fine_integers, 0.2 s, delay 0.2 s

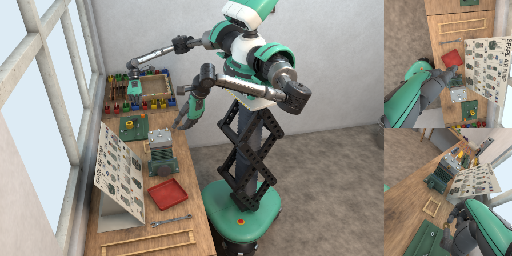R 512 -261 190, 0 0 -100, 26 97 0, 4, tips 18 33 107, 18 59 108, 6 45 64, -10 42 58, -22 41 52. L 501 301 450, 32 -85 -41, 8 -41 91, 10, tips 69 -88 87, 29 -109 120, 5 -116 127, -18 -110 121, -41 -93 104. Base. Camera 838 1257 1057, -31 -77 -56, -91 40 -4
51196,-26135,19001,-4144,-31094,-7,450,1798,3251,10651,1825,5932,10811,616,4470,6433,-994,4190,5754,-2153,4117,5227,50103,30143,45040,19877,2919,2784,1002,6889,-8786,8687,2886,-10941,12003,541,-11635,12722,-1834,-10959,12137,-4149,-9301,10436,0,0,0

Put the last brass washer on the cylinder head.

50698,-18913,23513,-4127,-31055,-24,0,1698,3551,10451,1915,5437,10581,615,4472,6424,-1047,4148,5801,-2115,4120,5217,50106,30168,45033,19878,2924,2786,966,6828,-8722,8693,2883,-10958,11998,540,-11652,12716,-1830,-10977,12131,-4135,-9259,10452,-6,-11,-2
